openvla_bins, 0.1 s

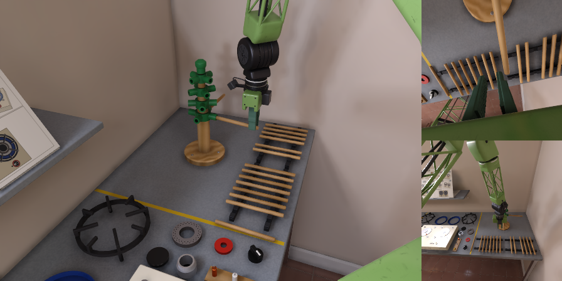R 134 -39 1010, 2 84 55, 37 -52 77, 21. Base. Camera 688, -3 -84 -54

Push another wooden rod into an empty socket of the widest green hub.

138 144 134 128 128 128 50 128 128 128
